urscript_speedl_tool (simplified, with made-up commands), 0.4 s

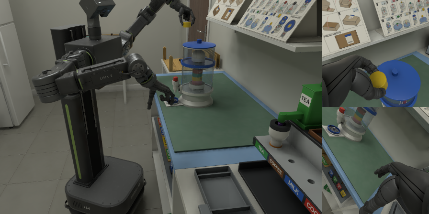R -6 410 876, 0 100 0, 89 0 46, 81, tips 13 -7 104, 20 86 105, 5 86 105, -9 34 55, -18 33 50. L 139 166 1383, 8 88 -46, -99 0 -16, 36, tips 13 -15 104, 19 -63 105, 5 -64 105, -9 -36 47, -18 -35 43. Base. Camera 603, 0 43 90, 100 1 0

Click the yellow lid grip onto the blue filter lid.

right: speedl(in_tool([-0.001, -0.001, 0.001, 0.00, 0.00, 0.00]), a=5)
right: rq_move(1)
right: set_thumb([0.000, 0.000, 0.000])
right: set_index([0.000, 0.000, 0.000])
right: set_middle([0.000, 0.000, 0.000])
right: set_ring([0.000, 0.000, 0.000])
right: set_little([0.000, 0.000, 0.000])
left: speedl(in_tool([0.063, -0.111, 0.120, -0.13, -0.01, 0.28]), a=5)
left: rq_move(190)
left: set_thumb([0.000, 0.000, 0.000])
left: set_index([0.000, 0.000, 0.000])
left: set_middle([0.000, 0.000, 0.000])
left: set_ring([0.000, 0.000, 0.000])
left: set_little([0.000, 0.000, 0.000])
set_base([0.000, 0.000, 0.000])
